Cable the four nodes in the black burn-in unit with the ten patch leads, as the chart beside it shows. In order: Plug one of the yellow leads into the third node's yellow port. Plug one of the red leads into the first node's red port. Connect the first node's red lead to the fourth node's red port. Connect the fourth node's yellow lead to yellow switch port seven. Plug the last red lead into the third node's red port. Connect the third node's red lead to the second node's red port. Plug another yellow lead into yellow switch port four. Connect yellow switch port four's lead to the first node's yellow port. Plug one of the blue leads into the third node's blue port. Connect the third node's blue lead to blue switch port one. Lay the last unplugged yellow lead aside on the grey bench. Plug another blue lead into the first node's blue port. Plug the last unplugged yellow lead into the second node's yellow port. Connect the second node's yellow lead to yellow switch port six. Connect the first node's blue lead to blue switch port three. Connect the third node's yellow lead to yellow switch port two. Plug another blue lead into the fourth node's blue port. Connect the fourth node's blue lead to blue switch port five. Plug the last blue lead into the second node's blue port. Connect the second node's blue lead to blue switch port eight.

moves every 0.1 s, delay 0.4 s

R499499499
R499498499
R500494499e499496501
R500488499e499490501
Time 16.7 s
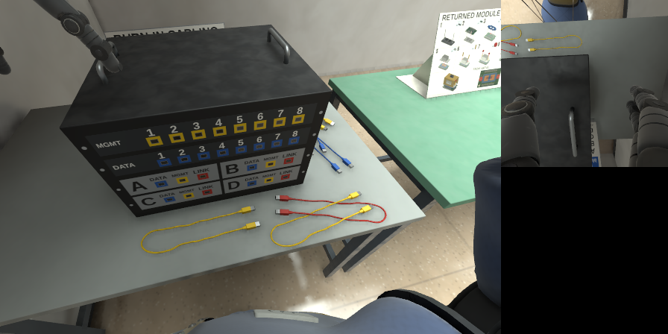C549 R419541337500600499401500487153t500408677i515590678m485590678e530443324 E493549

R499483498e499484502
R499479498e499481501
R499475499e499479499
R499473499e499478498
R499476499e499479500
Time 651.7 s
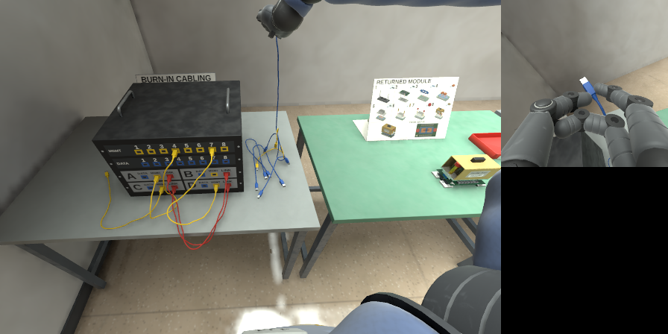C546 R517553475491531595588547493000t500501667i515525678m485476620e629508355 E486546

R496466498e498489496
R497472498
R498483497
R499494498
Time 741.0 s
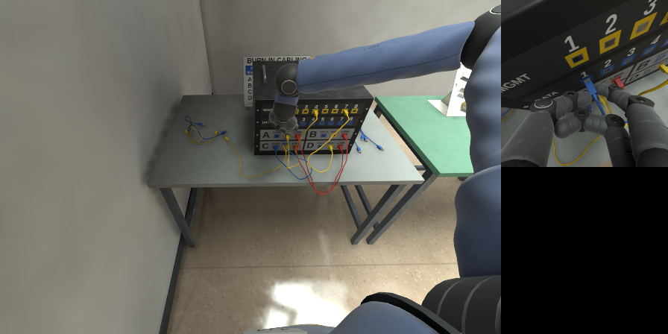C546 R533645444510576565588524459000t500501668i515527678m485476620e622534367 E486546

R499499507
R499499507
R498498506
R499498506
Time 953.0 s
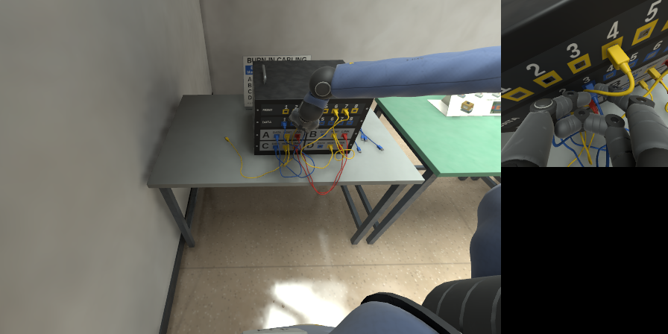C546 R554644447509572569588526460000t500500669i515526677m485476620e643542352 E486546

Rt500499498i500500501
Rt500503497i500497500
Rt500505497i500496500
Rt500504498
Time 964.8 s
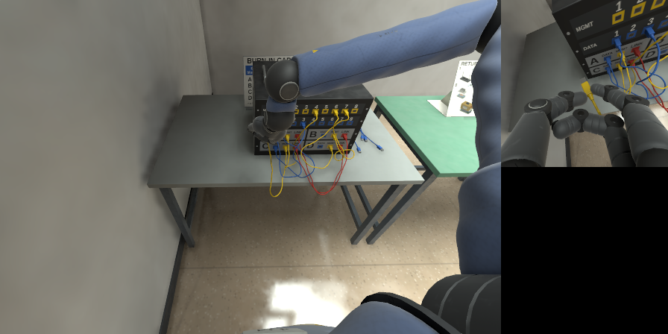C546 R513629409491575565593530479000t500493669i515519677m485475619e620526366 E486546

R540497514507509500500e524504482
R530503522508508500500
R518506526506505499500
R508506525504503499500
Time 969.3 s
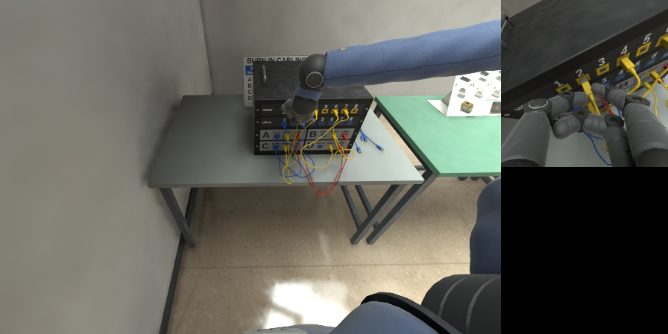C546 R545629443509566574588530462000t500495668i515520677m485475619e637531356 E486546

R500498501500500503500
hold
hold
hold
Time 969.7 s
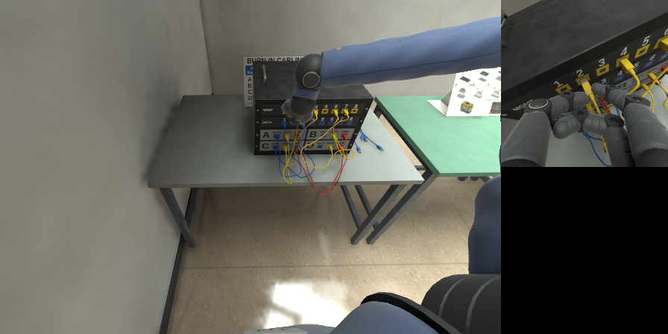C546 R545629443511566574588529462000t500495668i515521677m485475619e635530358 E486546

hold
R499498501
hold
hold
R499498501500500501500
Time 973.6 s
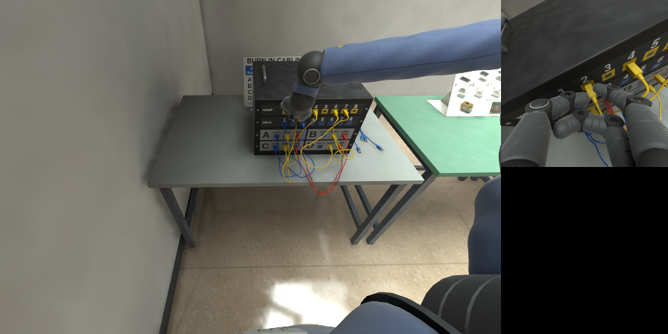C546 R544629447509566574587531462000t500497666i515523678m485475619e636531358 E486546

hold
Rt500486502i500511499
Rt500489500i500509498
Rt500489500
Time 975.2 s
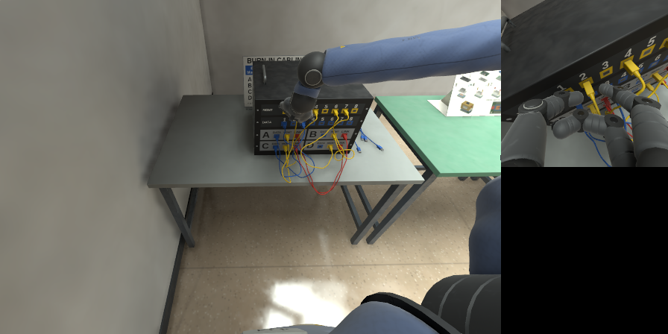C546 R544628444509566574587531462000t500487669i515535678m485475619e637531356 E486546

R499487469e497476496
R499491477e498483497
R499495488e500493498
R500498495e502499498
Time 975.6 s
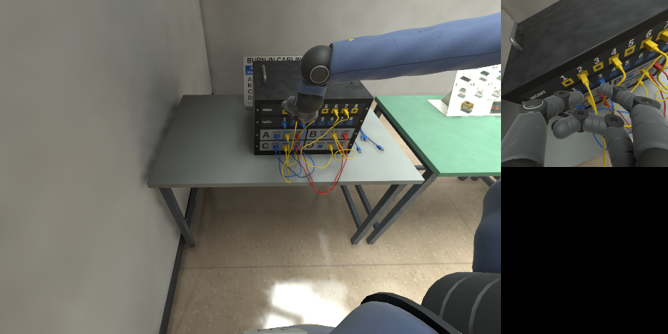C546 R545621432507566575587532463000t500487669i515535678m485475619e639526353 E486546

hold
hold
hold
hold
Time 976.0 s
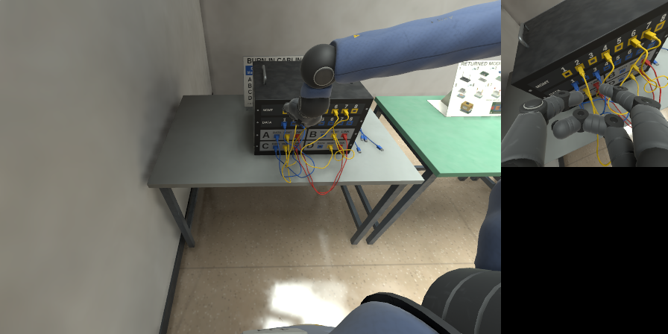C546 R545617422508566575587532462000t500487669i515535678m485475619e638518353 E486546

hold
R498498498
hold
hold
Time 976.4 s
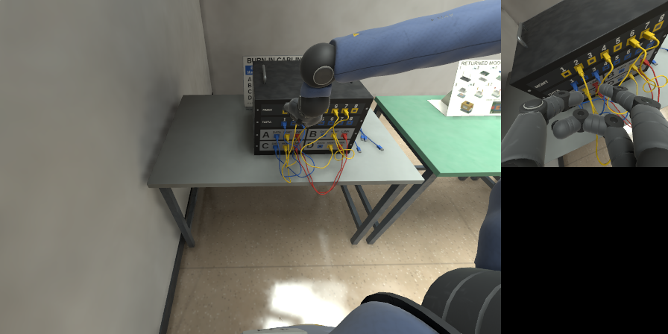C546 R545617422508566574587532462000t500487669i515535678m485475619e637518352 E486546

hold
R499494499499502504500
R499489499497504509500
R500483498496507515500
R501479498495509520500
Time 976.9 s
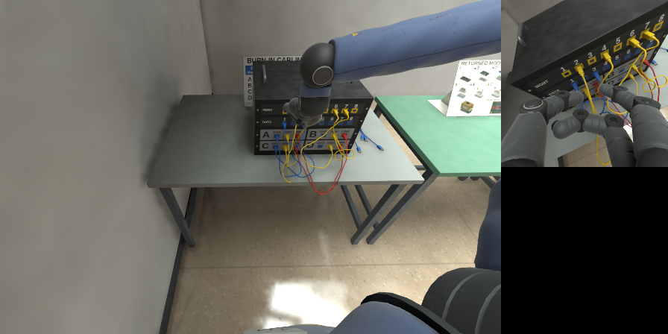C546 R545617422508566574587532462000t500487669i515535678m485475619e637517353 E486546

R501476499494511523500e537510470
R501473500493512526500e537511467
R500471500492512527500e536515467
R501471500491511527500e535517466
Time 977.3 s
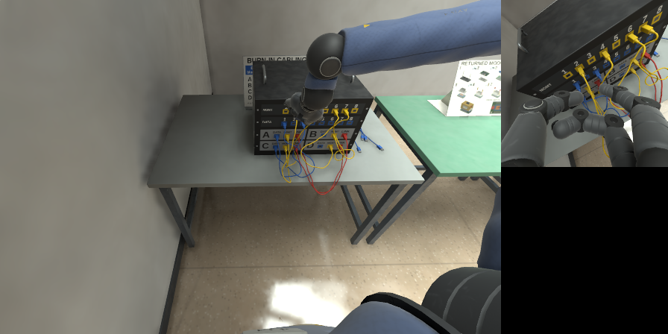C546 R545613422504570571580541455000t500487669i515535678m485475619e642518348 E486546

R501471500491510525500e530514469
R501474499492509522500
R500479499494507518500
R499485499496505512500
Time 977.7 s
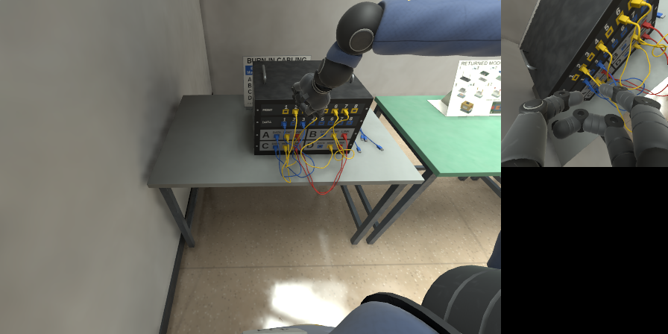C546 R545603422490576565552559438000t500487669i515535678m485475619e655521337 E486546

R500491499498502506500
hold
R499498499500500501500
hold
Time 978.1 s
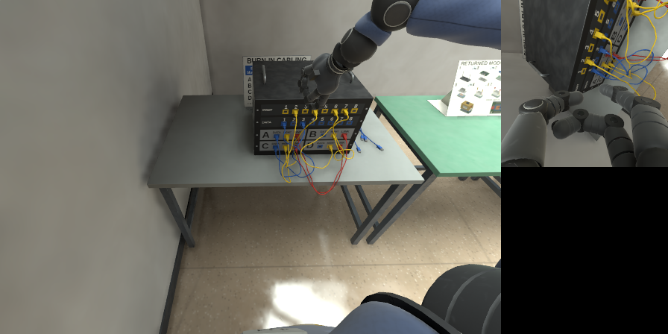C546 R545594422475577559525563427000t500487669i515535678m485475619e664526327 E486546

hold
B501498500
B501495500
B502492500
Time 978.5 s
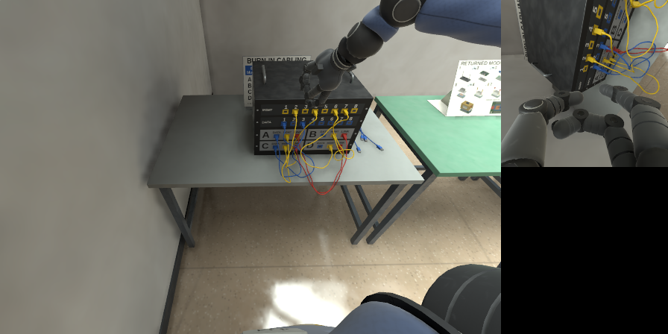C546 R545591422471577557517563424000t500487669i515535678m485475619e666527325 E486546

B503488500
B503484500
B504481500
B505478500
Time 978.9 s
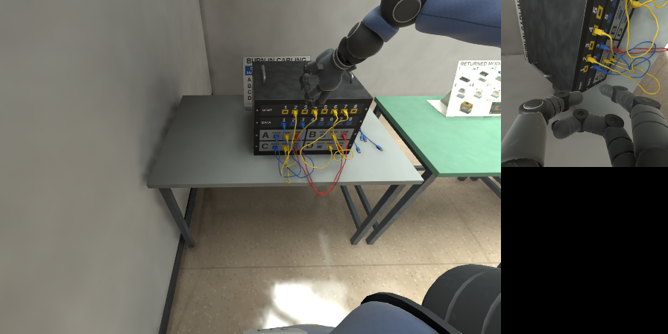C546 R545591422471577557517563424000t500487669i515535678m485475619e666527325 E486546

B506475499
B506471499
B507468499
B507466499
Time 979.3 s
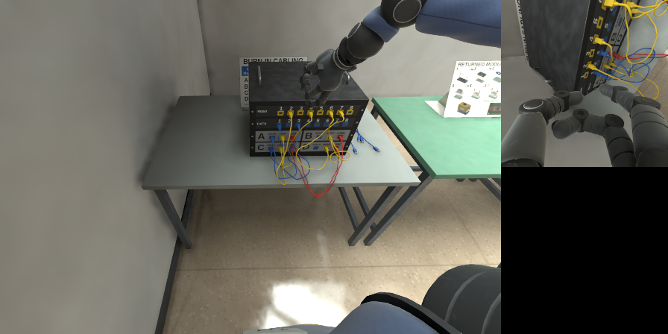C546 R545591422471577557517563424000t500487669i515535678m485475619e666527325 E486546

B508463499
B509461499
B509459499
B509457499
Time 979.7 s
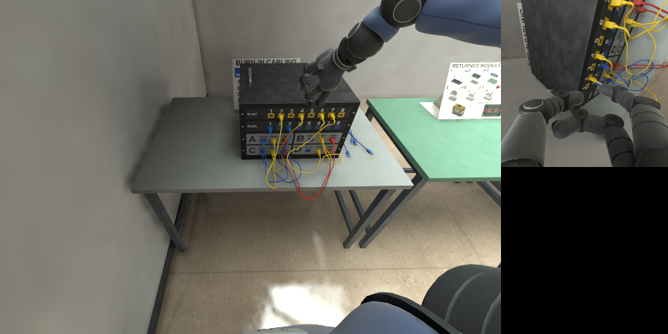C546 R545591422471577557517563424000t500487669i515535678m485475619e666527325 E486546

B510455499
B510453498
B510453498
B510452499
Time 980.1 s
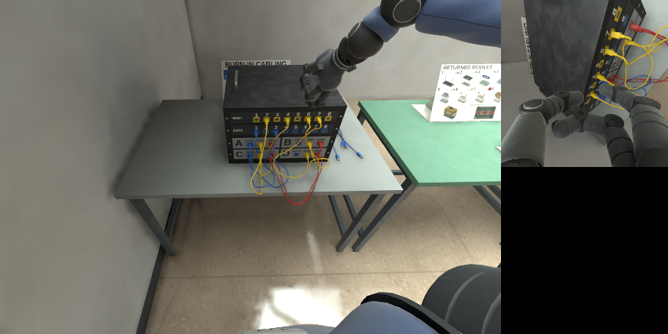C546 R545591422471577557517563424000t500487669i515535678m485475619e666527325 E486546

B510451499
B511450499
B511450499
B511451498
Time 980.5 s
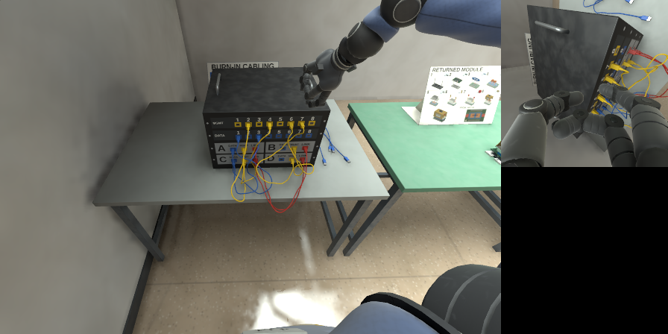C546 R545591422471577557517563424000t500487669i515535678m485475619e666527325 E486546

B511451498
B510452499
B510452499
B510454499
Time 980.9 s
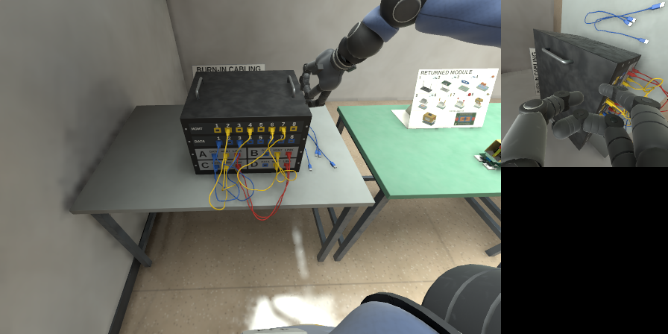C546 R545591422471577557517563424000t500487669i515535678m485475619e666527325 E486546

B510457499
B509458499
B509460499
B508461499
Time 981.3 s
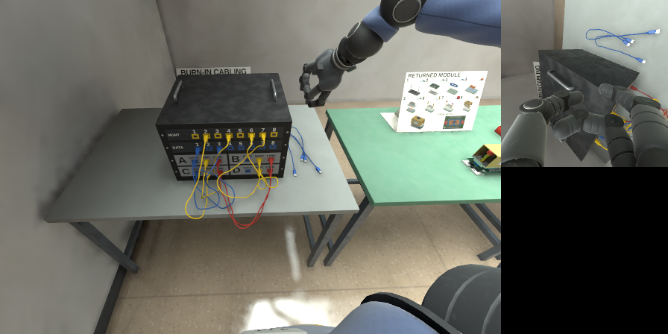C546 R545591422471577557517563424000t500487669i515535678m485475619e666527325 E486546

B508464499
B507467499
B507470499
B506472499
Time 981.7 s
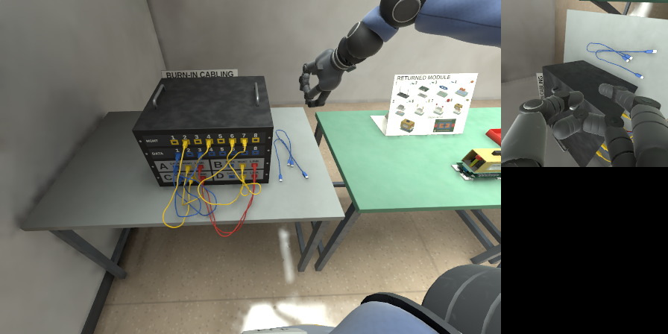C546 R545591422471577557517563424000t500487669i515535678m485475619e666527325 E486546

B505476499
B504479500
B504482500
B503485499
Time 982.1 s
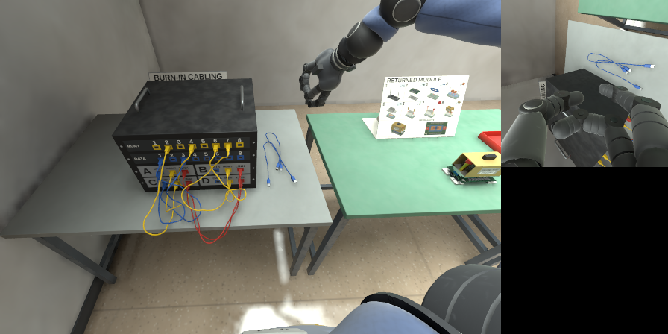C546 R544591422471577557517563424000t500487669i515535678m485475619e665527325 E486546

B502489499
B502493500
hold
hold
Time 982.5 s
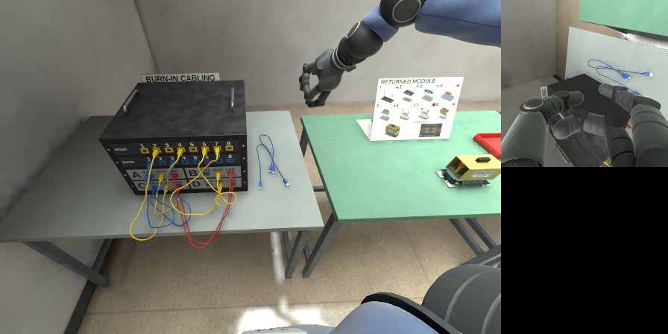C546 R544591422471577557517563424000t500487669i515535678m485475619e665527325 E486546

hold
hold
hold
hold
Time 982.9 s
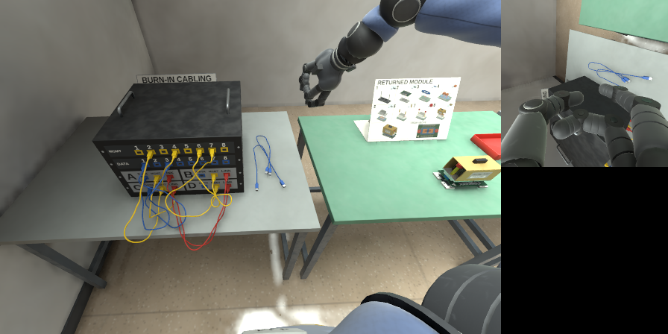C546 R544591422471577557517563424000t500487669i515535678m485475619e665527325 E486546

hold
hold
R489499496497501502500
R478500494493501505500
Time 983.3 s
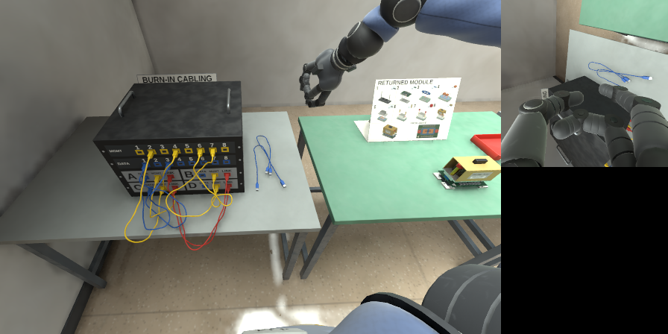C546 R545591422471577557517563424000t500487669i515535678m485475619e666527325 E486546

R467501494486503508500
R461502493479505510500
R462505493474506507500e469483531
R467511494472507504500e463483534
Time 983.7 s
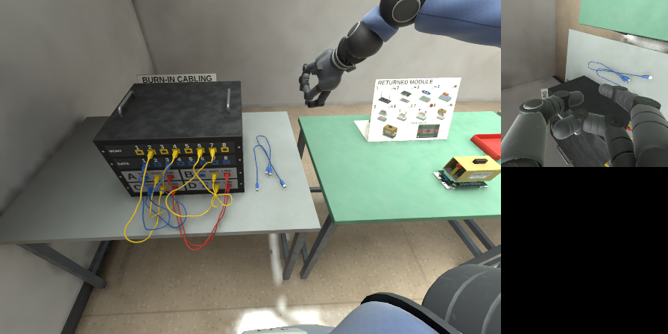C546 R543591422470577556516562423000t500487669i515535678m485475619e665526326 E486546

R479528497475507499500e465493533
R492543499480506495500e469503530
R499541500486505494500e475505524
R499528499490503495500
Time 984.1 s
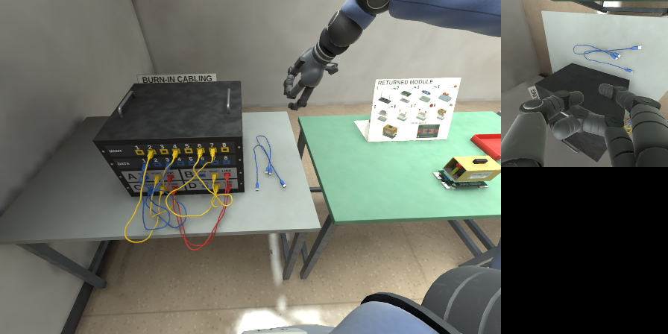C546 R529593419464586535504540408000t500487669i515534678m485475619e654521337 E486546

R499512498495502496500
hold
hold
hold
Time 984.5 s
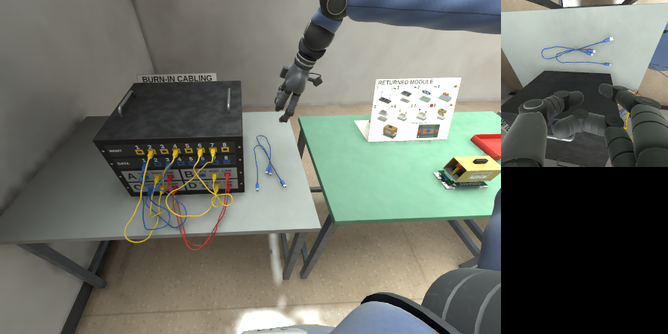C546 R524609418470595511496510401000t500487669i515534678m485475619e641519350 E486546

hold
hold
R500500499
R501500499
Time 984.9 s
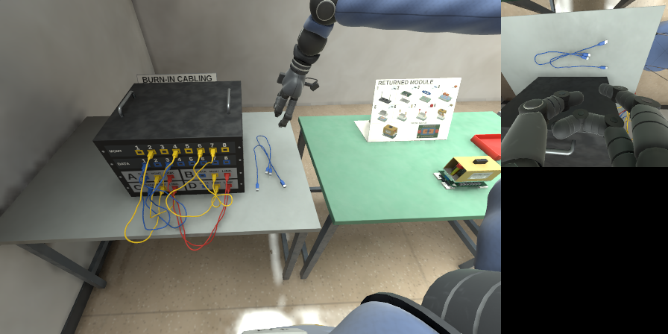C546 R524612418473596507494506400000t500487669i515534678m485475619e637519353 E486546

R501499499
hold
hold
Rt500494500i500494500
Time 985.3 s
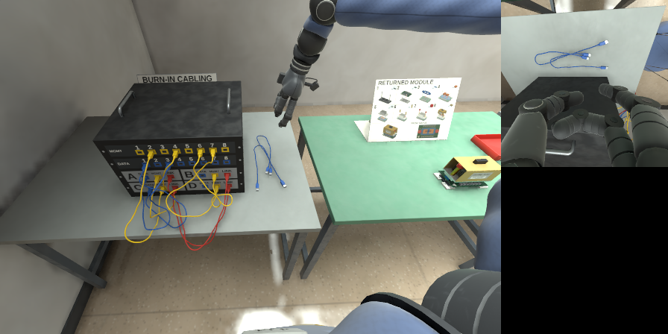C546 R524613418474596507494506400000t500487669i515534678m485475619e637519353 E486546

Ri500489500
Ri500488500
Rt500499500i500491500
hold
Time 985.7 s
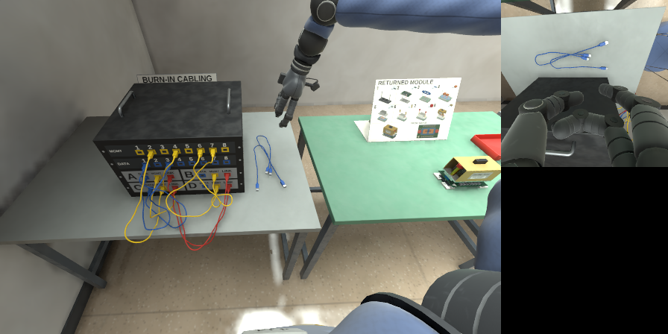C546 R525613418474596507494506400000t500487669i515534678m485475619e638519352 E486546

hold
hold
hold
hold
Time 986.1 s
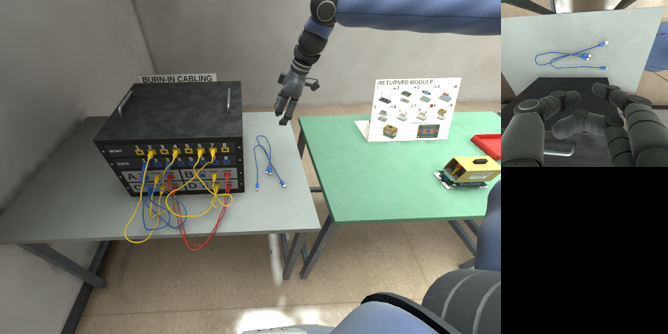C546 R525613418474596507494506400000t500481669i515522678m485475619e638519352 E486546

hold
hold
R499498498
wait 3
R499499499499504500500
R499500499497509500500
R499507498493516500500
R499515497490521499500
R499521497487525499500
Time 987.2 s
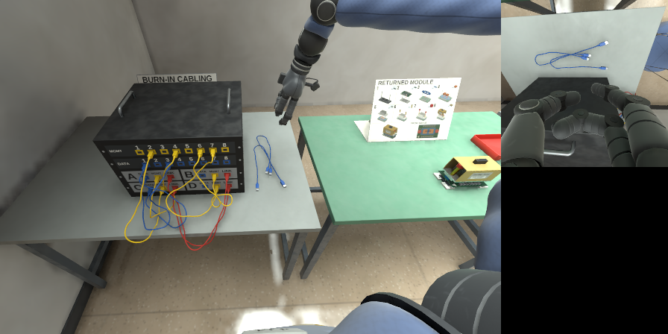C546 R525613418474596507494506400000t500482669i515521678m485475619e638519352 E486546

R499523498487528500500e492513509
R499524497487528499500
R500523496487528498500
R499524496486528498500
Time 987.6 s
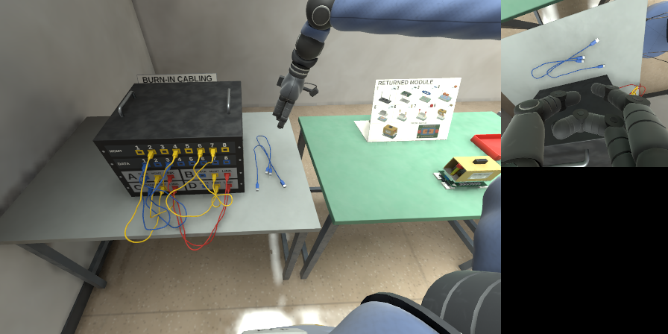C546 R525617417476597502469494405000t500482669i515521678m485475619e636521355 E486546

R499523497487528497500
R499523497488528496500e491514509
R500525496487528495500
R499526496487527495500e487510510
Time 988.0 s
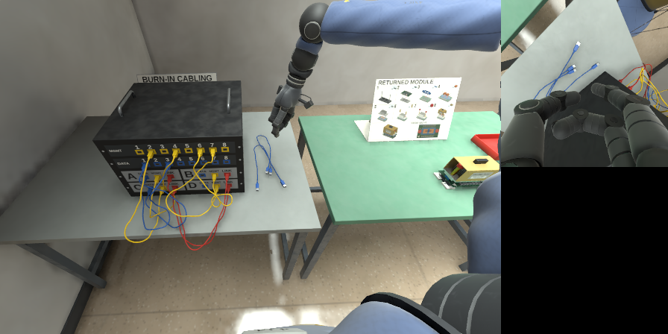C546 R525628416477597492433478429000t500482669i515521678m485475619e632527359 E486546

R499531497488528494500e486508510
R499535499488528493500e483513512
R500541500487528492500
R500545500488527491500
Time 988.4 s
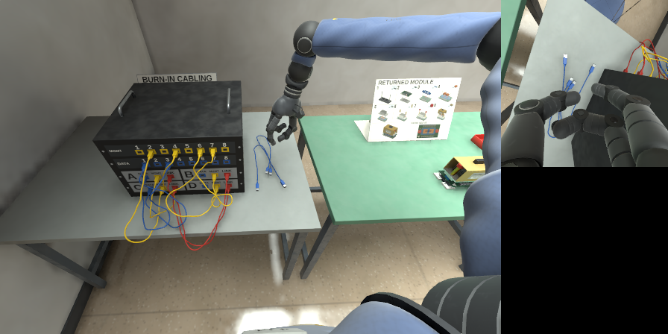C546 R525639415478596483409473468000t500482669i515521678m485475619e628533362 E486546

R499546499489526491500
R499547499489524491500e480533513
R499548499490522491500e478531513
R499538499494516493500e483524509
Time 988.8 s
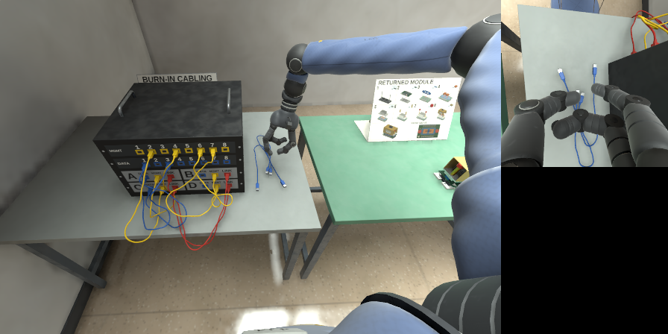C546 R525653415479594475402480507000t500482669i515521678m485475619e622539367 E486546

R499527498496510496500
R500512499
R500505498500501499500
hold
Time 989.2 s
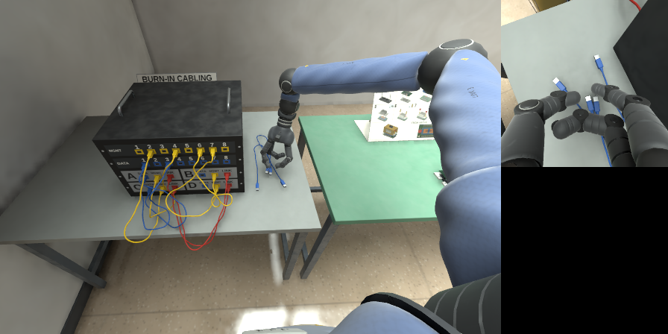C546 R525675415482592465411500546000t500482669i515521678m485475619e613551372 E486546

hold
R499506499
R500513499
R500515498
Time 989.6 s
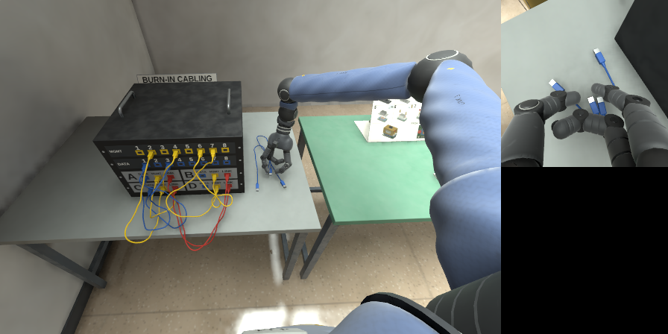C546 R525682415482591464414504551000t500482669i515521678m485475619e611557374 E486546

R500512499
R499511499
R499509500
R500505503
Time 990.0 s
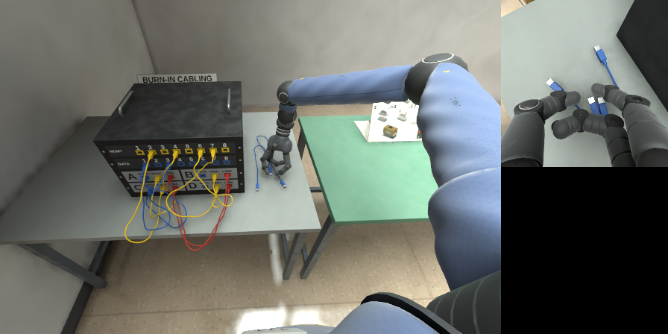C546 R525686415482591464414504551000t500482669i515521678m485475619e610559374 E486546

R501501506
R500499507
R500499507
R500499507i500501501
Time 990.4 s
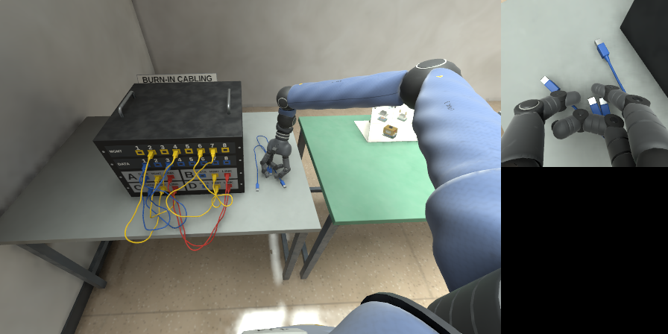C546 R525691415482591464414504551000t500482669i515521678m485475619e609562374 E486546

R500498507
R500498507i500502502
R500499506i500503502
R500499503
